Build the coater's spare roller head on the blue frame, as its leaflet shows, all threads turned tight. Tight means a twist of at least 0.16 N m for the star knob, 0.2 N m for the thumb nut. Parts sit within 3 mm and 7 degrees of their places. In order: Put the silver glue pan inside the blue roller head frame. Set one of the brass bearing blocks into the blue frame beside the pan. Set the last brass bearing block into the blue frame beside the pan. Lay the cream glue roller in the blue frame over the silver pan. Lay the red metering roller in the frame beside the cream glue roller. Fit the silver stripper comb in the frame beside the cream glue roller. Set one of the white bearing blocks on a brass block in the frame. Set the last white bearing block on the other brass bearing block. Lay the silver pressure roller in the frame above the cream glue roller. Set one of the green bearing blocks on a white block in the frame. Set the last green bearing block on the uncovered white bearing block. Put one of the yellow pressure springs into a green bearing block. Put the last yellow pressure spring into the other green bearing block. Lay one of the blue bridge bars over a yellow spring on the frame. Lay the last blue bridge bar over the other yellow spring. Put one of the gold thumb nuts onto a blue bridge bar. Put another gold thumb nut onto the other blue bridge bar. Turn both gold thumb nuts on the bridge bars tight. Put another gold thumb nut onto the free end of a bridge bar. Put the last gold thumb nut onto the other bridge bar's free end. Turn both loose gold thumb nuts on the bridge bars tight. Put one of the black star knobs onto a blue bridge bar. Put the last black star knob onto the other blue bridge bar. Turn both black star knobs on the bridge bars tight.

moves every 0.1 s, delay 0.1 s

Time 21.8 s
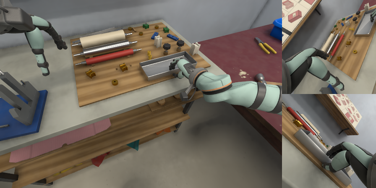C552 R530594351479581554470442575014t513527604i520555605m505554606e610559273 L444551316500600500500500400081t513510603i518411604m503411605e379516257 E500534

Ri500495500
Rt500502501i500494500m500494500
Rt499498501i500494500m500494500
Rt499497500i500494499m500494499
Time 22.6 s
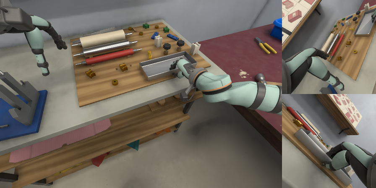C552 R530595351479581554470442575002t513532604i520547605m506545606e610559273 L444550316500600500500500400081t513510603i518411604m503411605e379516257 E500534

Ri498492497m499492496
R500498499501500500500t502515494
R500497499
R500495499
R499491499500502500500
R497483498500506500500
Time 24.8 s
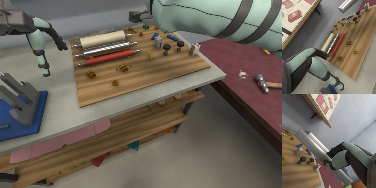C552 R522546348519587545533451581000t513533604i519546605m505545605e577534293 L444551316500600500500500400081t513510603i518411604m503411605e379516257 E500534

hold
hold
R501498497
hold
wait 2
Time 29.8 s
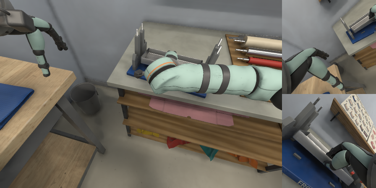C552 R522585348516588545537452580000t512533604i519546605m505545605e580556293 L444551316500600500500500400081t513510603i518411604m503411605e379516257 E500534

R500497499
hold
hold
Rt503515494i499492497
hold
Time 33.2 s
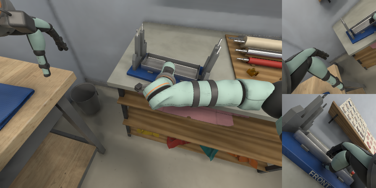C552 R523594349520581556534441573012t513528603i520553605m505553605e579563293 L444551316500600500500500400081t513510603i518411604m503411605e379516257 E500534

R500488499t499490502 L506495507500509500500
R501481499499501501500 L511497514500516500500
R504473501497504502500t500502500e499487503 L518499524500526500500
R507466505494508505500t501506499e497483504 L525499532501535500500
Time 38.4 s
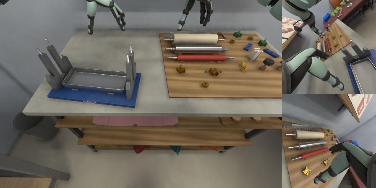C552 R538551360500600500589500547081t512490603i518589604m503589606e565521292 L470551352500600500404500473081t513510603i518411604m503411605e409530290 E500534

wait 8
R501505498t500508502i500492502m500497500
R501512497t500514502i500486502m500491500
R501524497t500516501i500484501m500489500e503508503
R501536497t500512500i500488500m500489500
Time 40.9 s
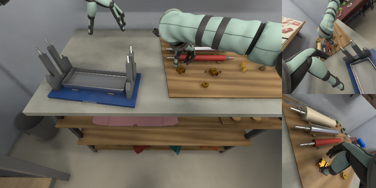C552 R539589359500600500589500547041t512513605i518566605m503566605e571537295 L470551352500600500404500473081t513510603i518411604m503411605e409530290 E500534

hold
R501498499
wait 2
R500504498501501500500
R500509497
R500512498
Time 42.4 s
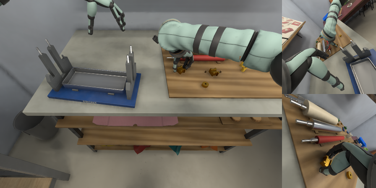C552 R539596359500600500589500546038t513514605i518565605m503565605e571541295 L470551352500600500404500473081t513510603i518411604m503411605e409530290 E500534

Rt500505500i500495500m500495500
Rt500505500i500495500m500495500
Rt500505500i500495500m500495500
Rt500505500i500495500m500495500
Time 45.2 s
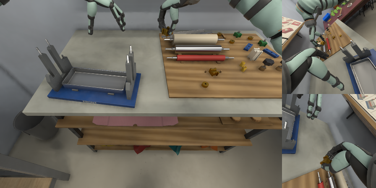C552 R518556364499600499433500575020t513523604i517555605m503556605e578538293 L470551352500600500404500473081t513510603i518411604m503411605e409530290 E500534

R491482500501477500500
R495489499501486500500
R498494498501493500500
hold
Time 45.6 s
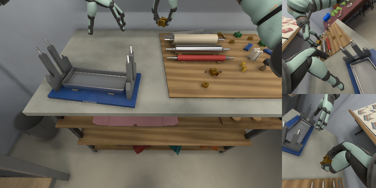C552 R514550365499600499414500551020t512523604i517555605m503556605e567535295 L470551352500600500404500473081t513510603i518411604m503411605e409530290 E500534

hold
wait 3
R501499498
hold
hold
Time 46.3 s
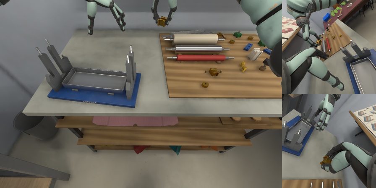C552 R514550365499600500413500550020t512523604i517555605m503556605e566535296 L470551352500600500404500473081t513510603i518411604m503411605e409530290 E500534

hold
B500497499
B501490498
R502498497500500500500 B501480496
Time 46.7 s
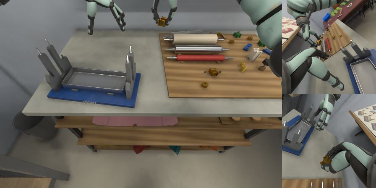C552 R514550365500600500414500550020t512523604i517555605m503556605e567535296 L470551352500600500404500473081t513510603i518411604m503411605e409530290 E500534

R505499498 B501469493
B502459491
B502451490
B502445488
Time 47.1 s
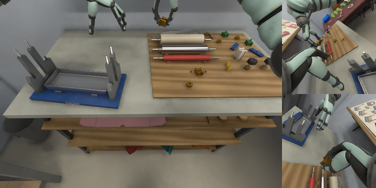C552 R515550365500600500414500550020t512523604i517555605m503556605e565535296 L471551352500600500404500474081t513510603i518411604m503411605e407530290 E500534

B502439487
B502436486
B502435486
B503435486
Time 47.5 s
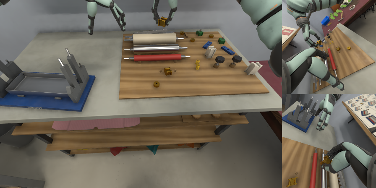C552 R514550365500600499414500550020t512523604i517555605m503556605e563535296 L470551352500600500404500473081t513510603i518411604m503411605e405530289 E500534

B503437486
B502441487
B502447489
B502454490
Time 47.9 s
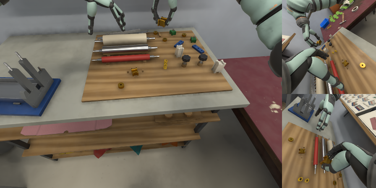C552 R514550365499600499413500550020t512523604i517555605m503556605e562535295 L470551352500600500404500473081t513510603i518411604m503411605e405530289 E500534

B501463492
B501472494
B501483496
B501493498
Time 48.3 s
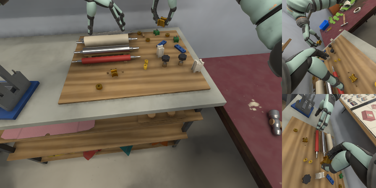C552 R514550365499600500413500550020t512523604i517555605m503556605e564535296 L469551352500600500404500473081t513510603i518411604m503410605e406530289 E500534

hold
hold
hold
hold
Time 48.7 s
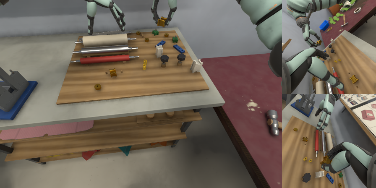C552 R514550365500600499413500550020t512523604i517555605m503556605e567535295 L470551352500600500404500473081t513510603i518411604m503411605e410530290 E500534

hold
hold
hold
hold
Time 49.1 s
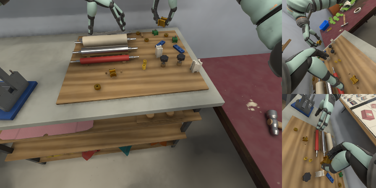C552 R514550365500600499414500550020t512523604i517555605m503556605e566535296 L470551352500600500404500473081t513510603i518411604m503411605e409530290 E500534

hold
Rt500520494m501492497 L500504498t500498501i500502501m500503500
L499512498t500492501i500508501m500508500
L497525499t500489501i500511501m500512500
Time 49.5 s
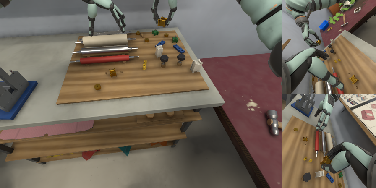C552 R514550365500600499413500550020t512523604i517555605m503556605e566535296 L470553352500600500404500473081t513509604i518412605m503412605e409530290 E500534

Rt502521493i500487496 L496537499t500488500i500512500m500512500
L495547499t500488500i500511500m500512500
L495552498t500488500i500511500m500512500
L495550498t500487500i500512500m500512500
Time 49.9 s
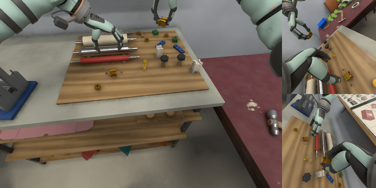C552 R514550365500600499414500550020t511523605i518554605m504556605e566535296 L468571352500600500404500473056t513495604i518427605m503426605e404539289 E500534

L497544498t500496500i500501500m500501500e497523499
Rt504522493i499488496 L499530498t500490499i500505499m500502499
L499516498t500498500i500504500m500504500
L500506499t500497500m500505500
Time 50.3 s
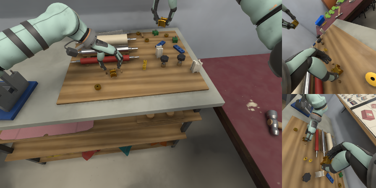C552 R514550365500600499414500550020t511523605i518554605m504556605e567535296 L467588352500600500404500473039t513485604i518434605m503433605e401549288 E500534

L501500499m500504500
Lt500492499i500504499
Lt500499500i500501500m500501500
Li500499500
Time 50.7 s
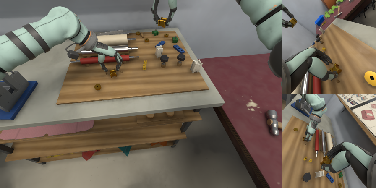C552 R514550365500600499414500550020t512523605i518554605m504556605e566535296 L467590352500600500404500474030t513481604i518439605m504437605e401550288 E500534

hold
Lt500502500i500499500
L501498499
Rt504522493
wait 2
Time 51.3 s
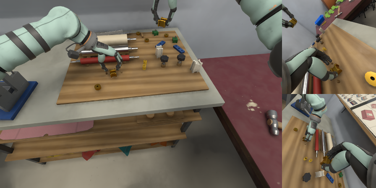C552 R514550365500600499413500550020t512523605i518554605m504556605e566535296 L467589352500600500404500473033t513483604i518438605m504438605e401550288 E500534

L501503499
L502509499501499501500
L501513499
L500514499500500500500
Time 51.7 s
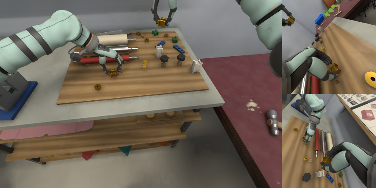C552 R514550365500600499414500550020t513523605i518555605m504556605e566535296 L467593352499600501404500473033t513483604i518438605m504438605e402551288 E500534

L500508499
hold
hold
hold
Lt500495500i500505500m500505500
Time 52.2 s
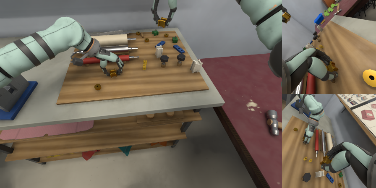C552 R514550365500600499413500550020t513523605i518555605m504556605e566535296 L467596352500600500404500473033t513483604i518438605m504438605e402554288 E500534

hold
Li500505500m500505500
Lt500496500i500505500m500505500
Li500505500m500505500
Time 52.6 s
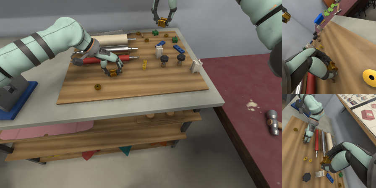C552 R514550365500600499414500550020t513523605i518555605m504556605e566535296 L467596352500600500404500473024t513479604i518443605m504443605e402554288 E500534

Lt500501500i500501500m500501500
Lt500493498i500504499m500501499
Lt501484496i500508497m500503498
Lt502479494i499512496m500506498
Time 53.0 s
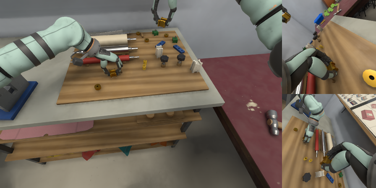C552 R514550365500600499413500550020t513523605i518555605m504556605e566535296 L467596352500600500404500473022t513479604i518445605m504444605e402554288 E500534

Lm500506498
Rt504522493 Lt502480494i499513496m500508498
hold
L501496498
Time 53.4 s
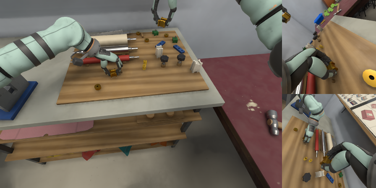C552 R514550365500600499413500550020t513523605i518555605m504555605e566535296 L467596352500600500404500473020t513477604i517445605m503445605e402554288 E500534

L501493498
L502487498500502500500
L505478497500505500500
L509466497500508500500
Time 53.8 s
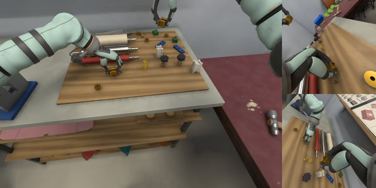C552 R514550365500600499414500550020t514523605i518555605m504555605e567535296 L468592352500600500403500475020t513477604i517445605m503445606e402553289 E500534

L513454496500511500500
L516444494500514500500
L517439494500516500500
L516441494500515500500
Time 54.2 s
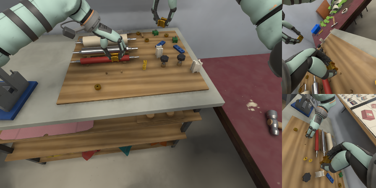C552 R514550365500600499413500550020t514523605i518555605m504555605e567535295 L473571350500600500400500493020t513477604i517445605m503445606e408544292 E500534

L514449495500513500500
L510461496500510500500e533486507
Rt501521493 L506475497500506500500e526496505
L503487497500503500500e517500504
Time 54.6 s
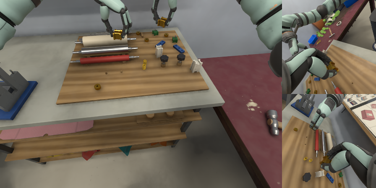C552 R514550365500600499413500550020t514523605i518555605m504555605e566535296 L478552349500600500401500512020t513477604i517445605m503445606e421533295 E500534

hold
L500498498
hold
hold
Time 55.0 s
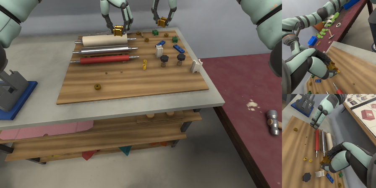C552 R514550365500600499413500550020t514523605i518555605m504555605e566535295 L479550349500600500401500513020t513477604i517445605m503445606e425533295 E500534

hold
hold
L499499497
hold
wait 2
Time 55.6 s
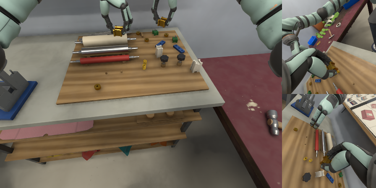C552 R514550365500600499413500550020t514523605i518555605m504555605e566535295 L479550349500600500401500513020t513477604i517445605m503445606e424533295 E500534

B500502501
B500508505
B500516510
B500525516
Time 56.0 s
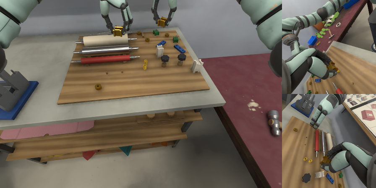C552 R514550365499600499413500550020t514523605i518555605m504555605e565535295 L479550349500600500401500513020t513477604i517445605m503445606e423533295 E500534

B499533521
B499541526
B499547530
B499553534
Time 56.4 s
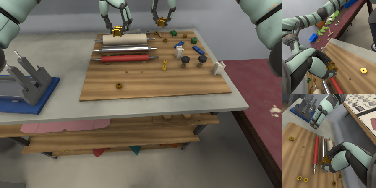C552 R513550364499600499413500550020t514523605i518555605m504555605e565535295 L478550349500600500401500513020t513477604i517445605m503445606e423534295 E500534

B498559537
Rt500521493 Lt501481494m501507497 B498562540
B497565542
L499498497 B497568544
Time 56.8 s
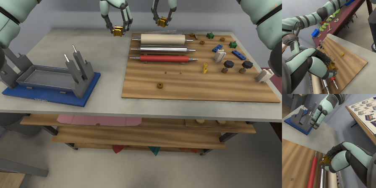C552 R514550364500600499413500550020t513523605i518555605m504555605e566535295 L479550348500600500401500513020t513477604i517445605m503445606e424533295 E500534

B497570544
B498569544
B498567543
B497565542
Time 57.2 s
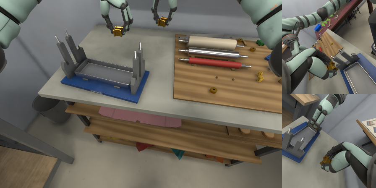C552 R514550364500600499413500550020t512523605i518555605m504556605e567535295 L479550348500600500401500513020t513477604i517445605m504445605e424533295 E500534

B497562540
B498557537
B499552533
B499546530
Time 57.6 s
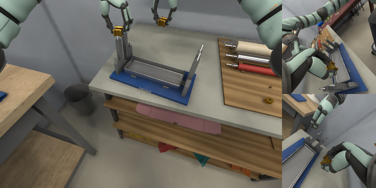C552 R514550364500600499413500550020t512523605i518555605m504556605e567535295 L479550348501600500401501513020t513477604i517445605m504445605e425533295 E500534

L503499498500500501500 B499540525
B499532520
B500524515
Rt503521493 B500515510
